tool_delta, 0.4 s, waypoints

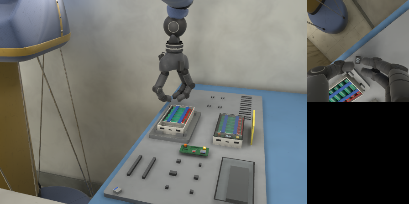R 71 389 1033, 0 100 0, 87 0 50, 16, tips 0 -20 159, 15 19 160, -15 19 160. Base. Camera 433, 0 36 93, 100 0 0

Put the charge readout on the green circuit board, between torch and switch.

R501500526500500500499t500500500i500500500m500500500 B500500500
